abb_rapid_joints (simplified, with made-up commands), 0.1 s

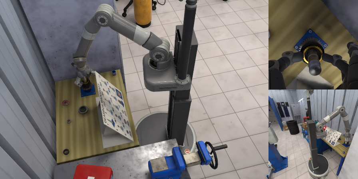R joints 12 48 2 104 -33 27 136, 610 -135 113, 8 -16 -98, -64 -76 7, 46, tips 0 -36 159, 30 100 175, 0 33 161, -30 94 176. Torso joints 921. Base. Camera 199 1192 1513, 2 -65 -76, -100 3 -6
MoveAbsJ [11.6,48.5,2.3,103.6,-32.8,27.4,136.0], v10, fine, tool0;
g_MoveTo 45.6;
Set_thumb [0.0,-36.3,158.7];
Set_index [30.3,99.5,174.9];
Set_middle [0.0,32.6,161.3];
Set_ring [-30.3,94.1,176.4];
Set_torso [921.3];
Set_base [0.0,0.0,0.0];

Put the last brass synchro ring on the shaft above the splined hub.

MoveAbsJ [10.8,49.0,1.8,103.1,-32.9,27.6,136.6], v40, fine, tool0;
g_MoveTo 31.0;
Set_thumb [0.0,-27.4,154.8];
Set_index [30.3,99.3,175.0];
Set_middle [0.0,17.9,155.5];
Set_ring [-30.3,94.9,176.5];
